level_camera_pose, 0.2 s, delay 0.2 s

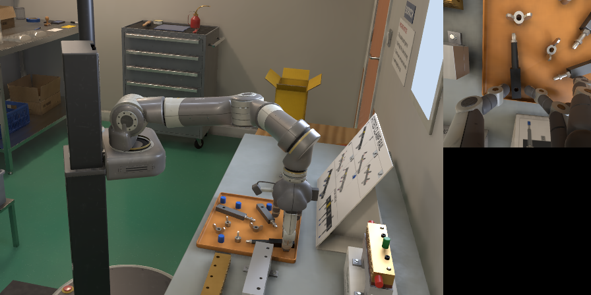R 208 701 1091, 0 100 1, 11 -1 99, 29, tips 0 -27 176, 30 114 166, 0 25 178, -30 111 167. Base. Camera 730, 2 38 92, 100 -5 0
R552675523500600501511499599029t500500500i500500500m500500500r500500500 B500500500

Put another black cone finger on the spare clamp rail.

R552675523500600499511501599029t500499500i500511491r500513490
